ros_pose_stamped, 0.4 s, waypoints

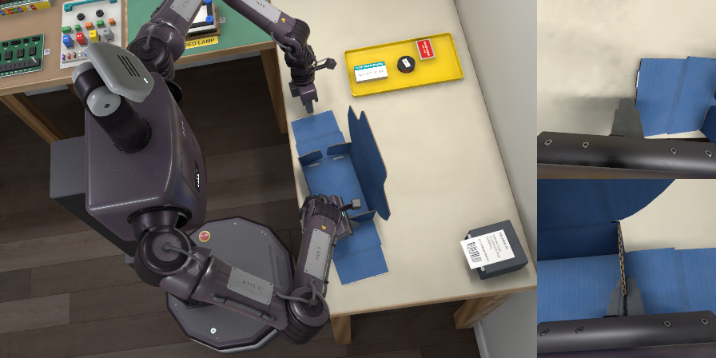R 476 -59 22, 48 6 -87, 12 -99 0, 2. L 415 324 24, 3 -26 -97, 11 -96 26, 0. Base. Camera 380 -557 1561, -7 40 -91, 98 -13 -14
right_pose: {position: {x: 0.4765, y: -0.0588, z: 0.0216}, orientation: {x: -0.966, y: -0.056, z: -0.252, w: 0.017}}
right_gripper: {position: 0.0024}
left_pose: {position: {x: 0.4150, y: 0.3239, z: 0.0235}, orientation: {x: 0.990, y: 0.058, z: 0.006, w: 0.131}}
left_gripper: {position: 0.0000}
base: {forward: 0.0000, left: 0.0000, turn_left: 0.000}

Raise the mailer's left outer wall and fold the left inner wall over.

right_pose: {position: {x: 0.4750, y: -0.0611, z: 0.0131}, orientation: {x: -0.966, y: -0.059, z: -0.252, w: 0.016}}
right_gripper: {position: 0.0000}
left_pose: {position: {x: 0.4159, y: 0.3225, z: 0.0150}, orientation: {x: 0.990, y: 0.059, z: 0.008, w: 0.129}}
base: {forward: -0.0002, left: -0.0003, turn_left: 0.000}
